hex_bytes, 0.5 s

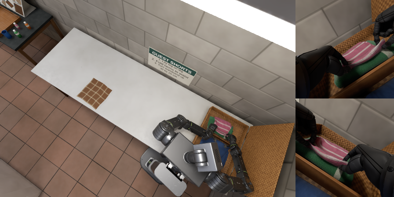R 782 1521 187, -11 92 37, 45 -29 85, 0, tips 13 30 104, 14 48 105, 5 36 61, -8 34 53, -18 33 48. L 675 1519 255, 39 92 7, -56 30 -77, 1, tips 13 -29 104, 14 -49 105, 5 -36 61, -8 -34 54, -18 -33 47. Base. Camera 1583, 3 94 34, 100 -3 0

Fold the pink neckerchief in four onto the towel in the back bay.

82E7F6776800800800CA680078580080186D80180080080080080080080080080082D81277A800800800CBD7FF8738028017998018008008008008008007F87FF811800800800
